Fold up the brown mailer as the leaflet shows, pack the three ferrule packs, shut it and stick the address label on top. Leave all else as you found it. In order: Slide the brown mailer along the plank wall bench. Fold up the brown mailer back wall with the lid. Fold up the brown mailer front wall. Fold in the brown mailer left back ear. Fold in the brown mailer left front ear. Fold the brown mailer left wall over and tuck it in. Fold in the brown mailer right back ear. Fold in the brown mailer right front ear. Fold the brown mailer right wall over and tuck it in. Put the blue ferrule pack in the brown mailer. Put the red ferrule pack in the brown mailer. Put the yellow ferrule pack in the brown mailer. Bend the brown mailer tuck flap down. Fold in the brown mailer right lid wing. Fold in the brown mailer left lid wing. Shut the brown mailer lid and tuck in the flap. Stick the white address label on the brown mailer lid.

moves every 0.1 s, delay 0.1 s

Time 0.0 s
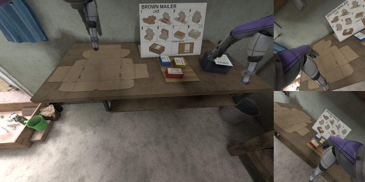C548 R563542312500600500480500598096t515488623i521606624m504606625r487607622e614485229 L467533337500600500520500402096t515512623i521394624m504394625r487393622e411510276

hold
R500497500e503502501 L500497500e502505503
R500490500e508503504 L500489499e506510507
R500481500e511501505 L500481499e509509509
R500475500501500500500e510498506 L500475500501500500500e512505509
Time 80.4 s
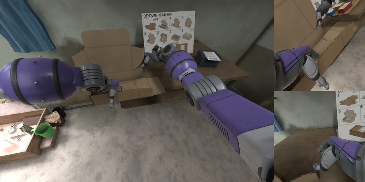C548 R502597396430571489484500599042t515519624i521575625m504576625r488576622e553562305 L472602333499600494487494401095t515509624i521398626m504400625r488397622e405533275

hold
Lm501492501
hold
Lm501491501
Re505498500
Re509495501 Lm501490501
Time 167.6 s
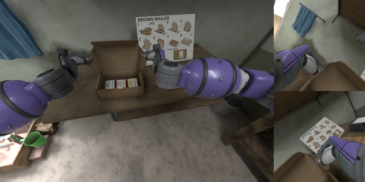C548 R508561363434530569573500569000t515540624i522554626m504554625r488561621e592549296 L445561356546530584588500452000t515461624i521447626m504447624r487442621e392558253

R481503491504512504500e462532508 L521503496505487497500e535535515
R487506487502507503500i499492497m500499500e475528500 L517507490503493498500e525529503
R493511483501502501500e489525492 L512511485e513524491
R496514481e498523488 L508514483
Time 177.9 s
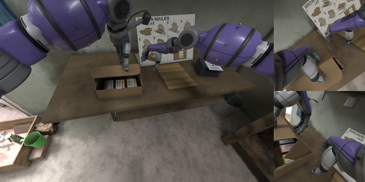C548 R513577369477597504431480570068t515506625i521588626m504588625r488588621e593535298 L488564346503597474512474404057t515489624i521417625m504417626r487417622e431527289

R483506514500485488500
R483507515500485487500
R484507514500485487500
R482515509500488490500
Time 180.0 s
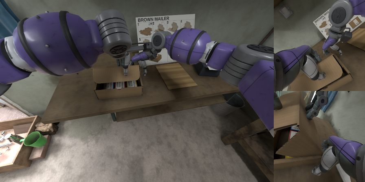C548 R501593372500600500412500547068t515506625i521589625m504588625r488588621e572539308 L486567345498599515513515402043t517481624i521424625m504422625r487425622e420531285

L499508500519499503500
L499508501518499502500i500501499
L498509501518500502500e498510498
L498511499517500503500
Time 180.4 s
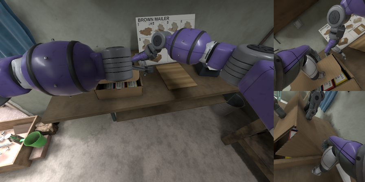C548 R501593372500600500412500547068t515506625i521589625m504588625r488588621e572539308 L486570345495590544512544411037t516477623i521426625m504424625r487427622e418537283

L499513496515500502500
L500515494512500502500
L500515494509499501500
Ri501497501 L501516494507499501500r500501499
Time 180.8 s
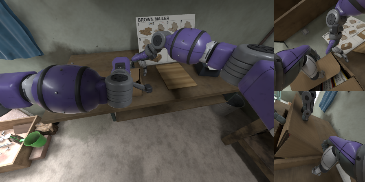C548 R501593372500600500412500547068t515506625i521589625m504588625r488588621e572539308 L486573344493580559510560420037t516476623i521426624m504424625r487427622e418541283

L500516494505500501500
L500512496503500501500t500497500i500503500m500502500
Lr500501500e501502500
L499503501
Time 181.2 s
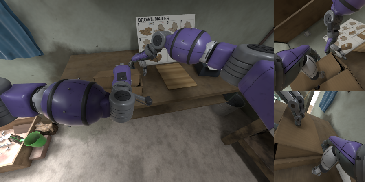C548 R501593372500600500412500547068t515506625i521589626m504588625r488588621e572539308 L487578341492575565510566425038t516477623i521425625m504424625r487427621e419546282

Ri501497500 L499502501
hold
Lt500495500
L499501500496500500500t500498500i500502500m500501500
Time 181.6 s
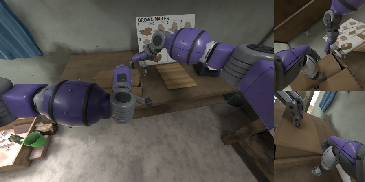C548 R501593372500600500412500547068t515506625i521588626m504588625r488588621e572539308 L487579341492575565510566425037t516477624i521426625m504425625r487427622e419546282

L500500498489500499500t500500499i500501500m500501500r500501500
Ri501497500 L500499496484499498500t500501500i500499500m500499500r500499500e497489501
L500499495482499498500t500501500i500498500m500498500r500498500
L500500494481500498500t500501500i500500499m500499500r500499500
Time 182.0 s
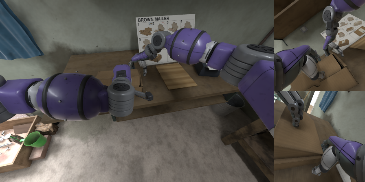C548 R501593372500600500412500547067t515506625i522587626m504588625r488588621e572539308 L487579339493587549512550414041t516479624i521423625m504422625r487425622e418542283

L501502493481500498500t500501500i500501500r500499500
L501505493482500498500t500508500i500495500m500496499r500492500
Ri500500499 L501510493482500497500t499510501i500491501m500494500r500491500e501496501
L501513495484500497500t499509500i499491500m500494499
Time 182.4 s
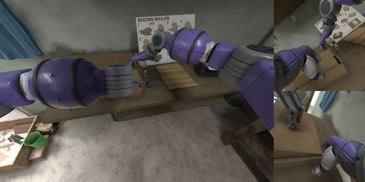C548 R501593372500600500412500547067t515506625i522586626m504588625r488588621e572539308 L487581336496596527513528405050t516483624i521419625m504417625r487420622e418541283

Ri500501500 L501511497489500498500t499505500i499494500
L500511499493500499500t500503500i499500500
Ri499501501 L500510500495500500500i500503500
R502488503i499501500 L496500500496500500500m500501501
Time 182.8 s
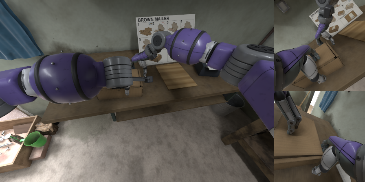C548 R501593372500600500412500547067t515506625i522587625m504588625r488588621e572539308 L487586334498599512513512402063t515491624i520413625m504412624r487416622e418541283

R504466507500499500500 L489480499
R508456505501502501500t500505500i500494500m500494500r500494500 L481469501499502500500t500493500i500505500m500505501r500506500
R513464499502507502500t500510500i500488500m500489500r500489500 L476472504499506500500t500488500i500509500m500510500r500511500
R518478494504512503500t500511500i500488500m500488500r500488500 L473482508498510500500t500488500i500512500m500512500r500512500e474487484
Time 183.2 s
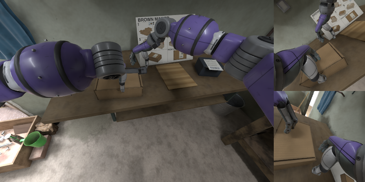C548 R503580373499600501413499549062t515508625i521585625m504585625r488585621e573534308 L482577334499600510511510401056t515488624i521418625m504415625r487419622e415538281

R521484490505516504500t500510500i500488500m500488500r500488500 L470487512497513500500t500491500i500511500m500512500r500505500e472488481
R521489487505517505500t500510500i500495500m500490500r500493500e537490481 L469491513497514500500t500499500i500501500m500501500r500502500
R521490486506517506500t500509500i500495500m500495500r500495500 L468492513497514501500t500495499i500502499m500501499r500503500
R521490486506517506500t500503500i500496500m500496500r500496500 L467492514497515501500t500498500i500502500m500504500
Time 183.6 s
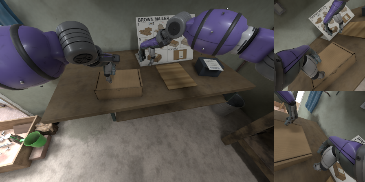C548 R513572369493599511429487569033t515522625i521572625m504570625r488572621e591529299 L467572339499600505490505401037t515478624i521427625m504425625r487428622e401533272

R521490486505517505500i500499500m500499500 L469492513497515500500t500499500i500502500m500502500
R521490487505518505500t500505498i500496499m500497499 L468493513497514500500t500496499i500504500m500503500
R521490486505518505500t500502500i500499500m500499500 L467492514497514501500t500500501i500501500m500502500
R521491486505518505500 L467492514497515501500t500498500m500501500
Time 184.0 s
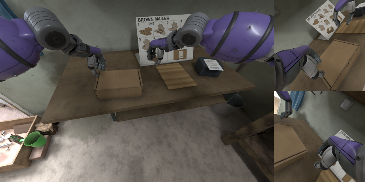C548 R521569364490597520447478582027t515526624i521568625m504568625r488569621e600529293 L456569344500600501471501404030t515474624i521431625m504429625r487430622e397532267

R520490487505518505500m500501500 L469493513497515501500t500502500m500501500
R515492490504514504500 L476495510497511501500t500501500m500501500
R508496495 L487497505
L498499501500502500500
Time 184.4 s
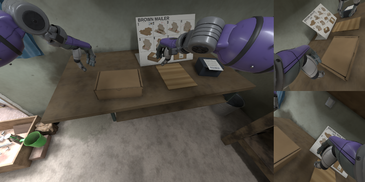C548 R528565359489595529468469590028t515525625i521568625m504568625r488569621e607530286 L444566348499600497454496411030t515476624i521431625m504430625r487430622e396531266

L500500500
hold
hold
R521502505504504500500
R541504511509509499500
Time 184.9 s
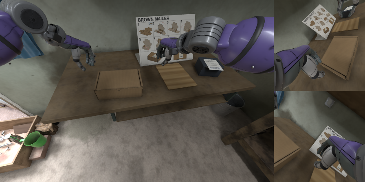C548 R528565359490595529468469590028t515525625i521568625m504568625r488569621e607530286 L444566348499600497454497411030t515476624i521431625m504431625r487430622e396531266

R551504513511511499500
R551504513511511499500e517502475
R549504513510511500500e515499477
R549505513510511500500 Le500498500
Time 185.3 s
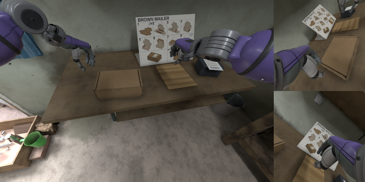C548 R550567366497589545482455588028t515525625i521568625m504569625r488568621e616532274 L444566348499600497454497411030t515476624i521431625m504431625r487430622e395531266

R549505513510510499500
R549504513511510499500
R549505513511511499500
R549504514511511499500
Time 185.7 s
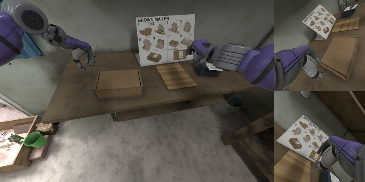C548 R569568372504582556494444583028t515525625i521568625m504569625r488568621e619533268 L444566348499600497454497411030t515476624i521431625m504431625r487430622e395531266

R549505514510511499500
R550505514510511499500
R549504514511511499500
R548504513511511499500
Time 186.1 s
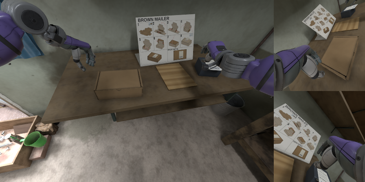C548 R590570378515573567505432573028t515525625i521568625m504569625r488568621e620534265 L444566348499600497454497411030t515476624i521431625m504431625r487430622e395531266

R544505509511509499500
R538507501511507499500
R523510480512502499500
R504512460513495498500
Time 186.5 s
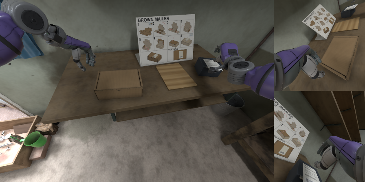C548 R610571382525561575513421560028t515525625i521568625m504569625r488568621e620536265 L444566348499600497454497411030t515476624i521431625m504431625r487430622e395531266

R495514449514492497500
R494514450514492498500
R495510469509494499500
R498504489
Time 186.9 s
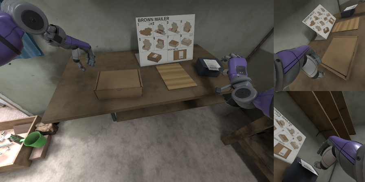C548 R610577362518543588506410543028t515525625i521568625m504569625r488568621e624534255 L444566349499600497454497411030t515476624i521431625m504431625r487430622e395531266

hold
R500500500
R500503501
R503520508
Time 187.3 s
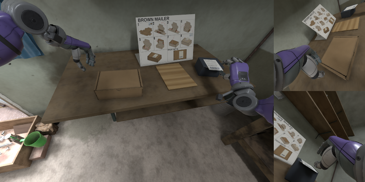C548 R609577361517542589505409542028t515525625i521568625m504569625r488568621e624534254 L444566348499600497454497411030t515476624i521431625m504431625r487430622e395531266

R505536516500501500500
R504530520
R503513520
R503502519e494504513
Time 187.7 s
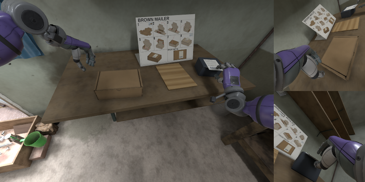C548 R611587366518542589505409542028t515525625i521568625m504569625r488568621e621541261 L444567348499600497454497411030t515476624i521431625m504431625r487430622e395531266

R503501518
R501500512
hold
R500500500
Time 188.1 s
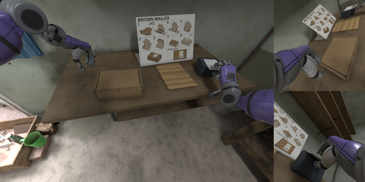C548 R612588373518542589505409542028t515525625i521568625m504569625r488568621e619543266 L444566348499600497454497411030t515476624i521431625m504431625r487430622e395531266

Rt500504500i500497500m500498500r500497500
Rt500506500i500495500m500496500r500495500
Rt500506500i500495500m500496500
Rt500505500i500495500m500496500r500495500
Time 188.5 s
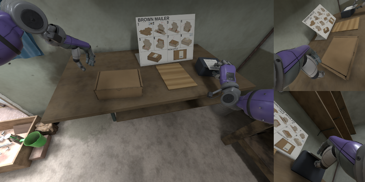C548 R612588373518542589505409542021t515529625i521565625m504566625r488565622e619543266 L444566348499600497454497411030t515476624i521431625m504431625r487430622e395531266

Rt500505500i500495500m500496500r500495500
Rt500505500i500495500m500496500r500495500
Rt500505500i500494500m500496500r500495500
Rt500505500i500494500m500496500r500495500
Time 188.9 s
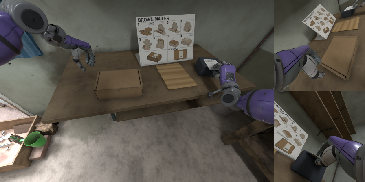C548 R612588373518542589505409542011t515534625i521559626m504562625r488560622e619543266 L444566348499600497454497411030t515476624i521431625m504431625r487430622e395531266

Rt500505500i500494500m500496501r500495500
Rt500506499i500494499m500495500r500495500
Ri500499499m500495500r500496500
Rt500502499m500494499
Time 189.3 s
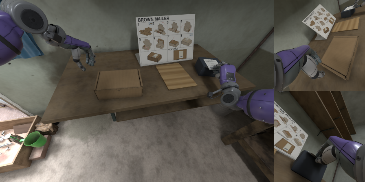C548 R612588373518542589505409542002t515539625i521554626m504557626r488554622e619543266 L444566348499600497454497411030t515476624i521431625m504431625r487430622e395531266

Rt500505499i500495499m500500499r500496500
Rt501509497i499492498m500499499r500499499
Rt501514495i499490497m500498498r500498499
R500500500r500497499
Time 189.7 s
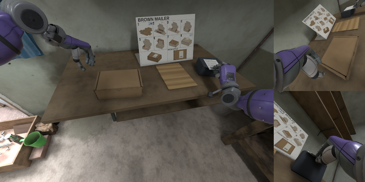C548 R612588373518542589505409542000t515540625i521554626m504555625r487551622e619543266 L444566348499600497454497411030t515476624i521431625m504431625r487430622e395531266

R500494498501500500500r501498499
R499487496503500500500r501497499
R499478492507500499500r501496498
R499471490511500498500t501511496r500498499
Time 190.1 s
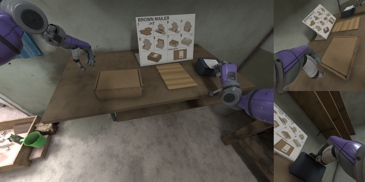C548 R612585373518540590505408540000t515542624i521553626m504554624r488551622e619542265 L444566348499600497454497411030t515476624i521431625m504431625r487430622e395531266

R499465492515500498500
R495461493516500498500
R479473492510499499500
R460487491504497500500
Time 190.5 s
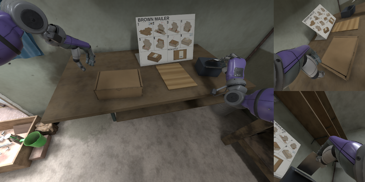C548 R611570369519522596503402522000t515542624i521553626m504554625r488549621e621540262 L444566348499600497454497411030t515476624i521431625m504431625r487430622e395531266

R449496491500497500500 L500500500
R447498491499497500500
R447498491498497500500
R447499491498497500500e493505514
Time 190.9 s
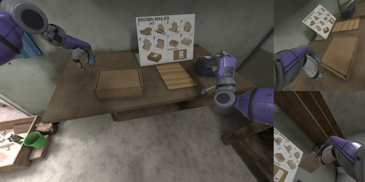C548 R591566365516520597502402519000t515542624i521553626m504555625r488549621e620541264 L444566348499600497454497411030t515476624i521431625m504431625r487430622e396531266

R447499491498497500500
R446498491499496500500
R446499491498496500500
R445499491498497500500
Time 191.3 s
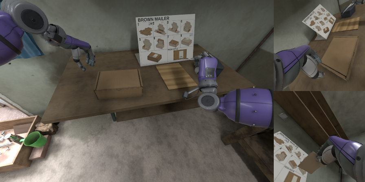C548 R568566361512522597501403522000t515542624i521553626m504555625r488549621e616544270 L444566348499600497454497411030t515476624i521431625m504431625r487430622e396531266

R446499490498497500500e480515524
R446499490498497500500e477514526
R447498491498497500500e474515526
R445498491498497500500t501509497e470517526
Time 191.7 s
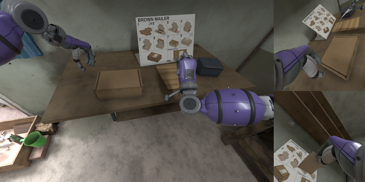C548 R545566357507525596500403525000t515542624i521553626m504555625r488549621e608551280 L444566348499600497454497411030t515476624i521431625m504431625r487430622e396531266

R446498491499497500500e468517525
R447499490499497500500e465517523
R446499490498496500500e461516522
R447499491498496500500e459515520
